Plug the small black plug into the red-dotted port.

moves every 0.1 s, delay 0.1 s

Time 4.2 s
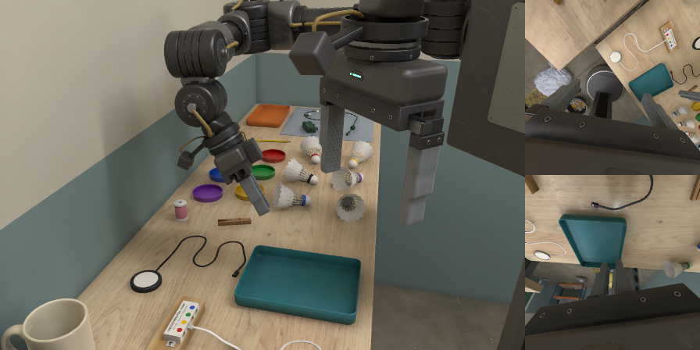C525 R497603421548587487496517598013e490531487 L522553345500600500455500589110e577452321

R487518489502471505500e485474445
R487518492503471505500e490475443
R488517495504471505500e494476443
R488517497504471505500e498483446
R488516499504471504500e501490450
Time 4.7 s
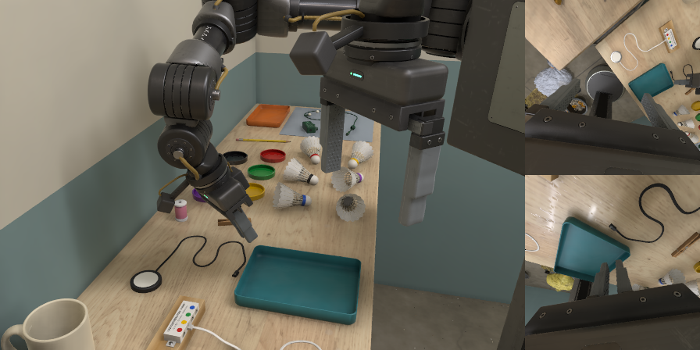C525 R490612416541590516445510583013e483519457 L522553345500600500455500589110e577452321

R490516501505471503500e502499456
R491516502505473503500
R494516502505476502500
R495514502504481502500
R497513502503487501500
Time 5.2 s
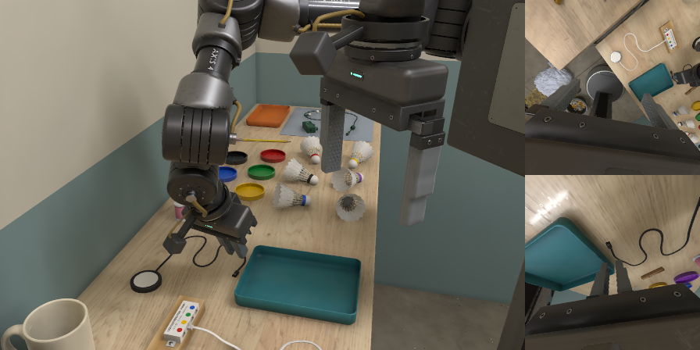C525 R485621417523589539412502548013e484519435 L522553345500600500455500589110e577452321

R498512501502492501500
R499509500
R500505500
hold
R500501500
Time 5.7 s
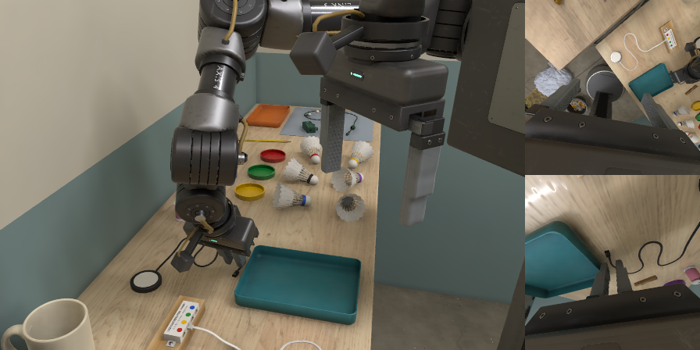C525 R484625417518588544408500539013e485522429 L522553345500600500455500589110e577452320

hold
hold
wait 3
R503505500
R504509501
R504510501
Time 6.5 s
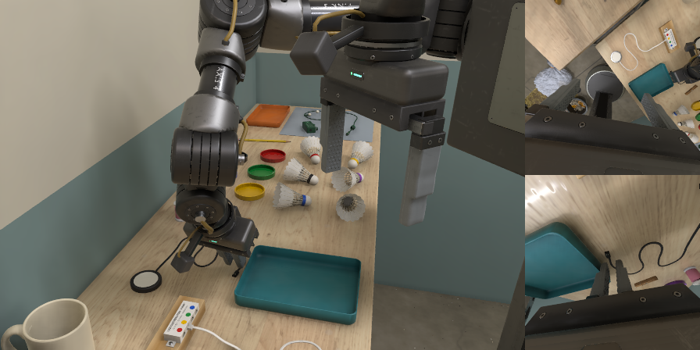C525 R485626417518588543408500539013e485523429 L522552345500600500455500589110e577452320

R501506500
R500503500
R500501500
hold
hold
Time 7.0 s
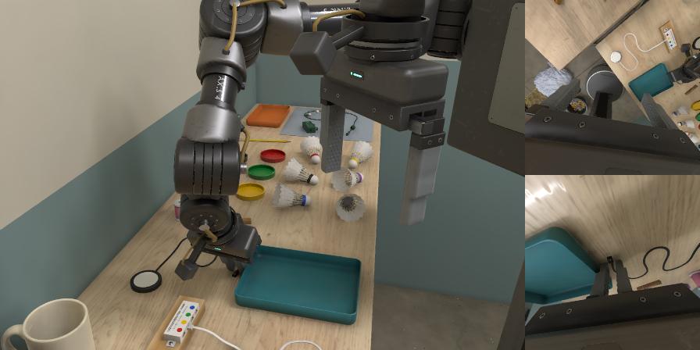C525 R485629417518588543408500539013e485525429 L522553345500600500455500589110e577452320

R500501500
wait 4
R500501500499500500487
hold
R500500499500500500500
hold
hold
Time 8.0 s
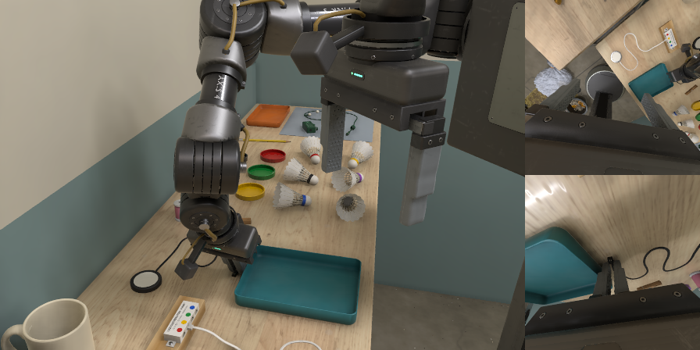C525 R485630417518588543408500539007e485525429 L522553345500600500455500589110e577452320

hold
hold
hold
R501491498500503500500
R501482494500508500500
R501476484500517500500
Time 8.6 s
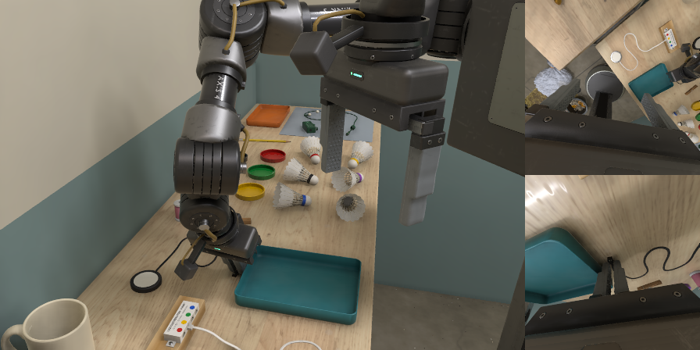C525 R485628417519588543409500541007e485525429 L522553345500600500455500589110e577452320

R501475473500525500500
R500479466500530499500e503490488
R499486462500530499500e504493483
R498491459500530500500e503503485
R497495458500530500500e505507484
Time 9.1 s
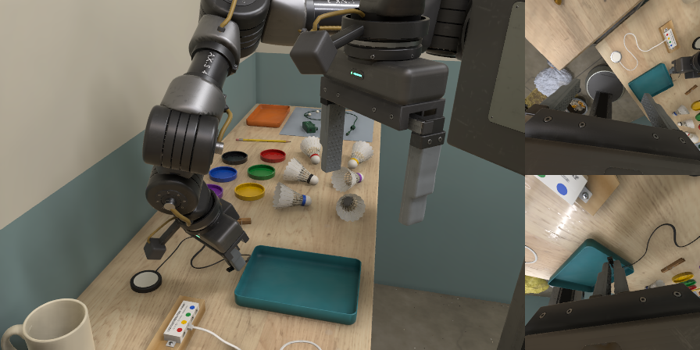C525 R486618405534588533431500572007e486520426 L522552345500600500455500589110e577452320

R495498459500530500500e503508485
R494500459500530500500e503511486
R493503459500530500500
R491506460499530500500
R490510465499528500500
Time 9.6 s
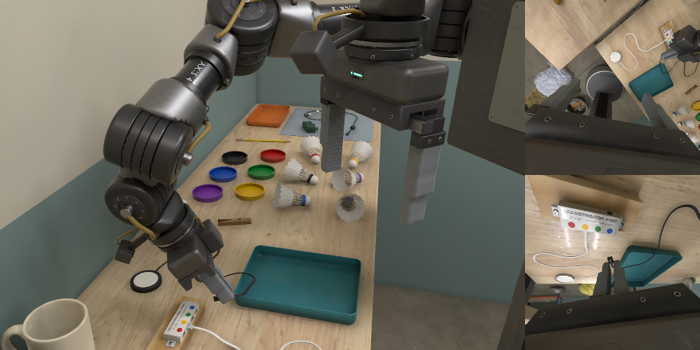C525 R483616383546588510479500598007e488525417 L522552345500600500455500589110e577452320

R488511472500524500500
R488511483500518501500
R491510491500512501500
R495506498
R498502500
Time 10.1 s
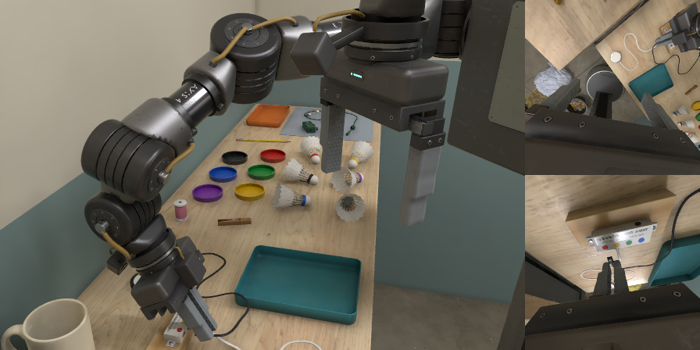C525 R477621368546588490521500598007e490534414 L522553345500600500455500589110e577452320

hold
R500500500
hold
hold
R500500500500501500500
